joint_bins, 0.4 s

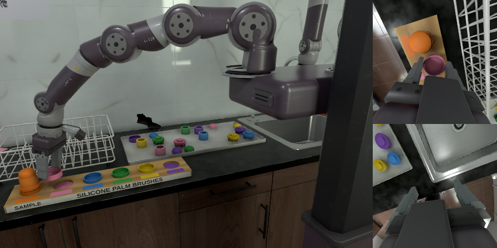R joints 12 9 49 115 -5 -1 5, 327 -244 200, 12 -3 -99, -21 -98 0, 94. L joints 64 87 4 40 0 37 0, 321 721 77, 9 19 -98, 90 -44 0, 57. Torso joints 913. Base. Camera -492 554 451, 89 -32 -31, -34 -94 -2

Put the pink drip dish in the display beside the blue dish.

128 128 128 128 128 128 128 255 127 125 130 131 128 126 129 143 128 128 128 128
